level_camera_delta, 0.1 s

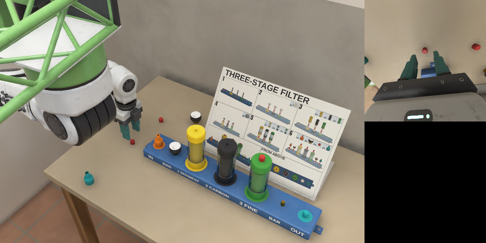R -210 943 982, 0 100 0, 57 0 82, 42. Base. Camera 1002, -2 68 74, 100 3 0

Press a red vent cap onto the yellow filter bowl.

R498503501500500500500 B500500500
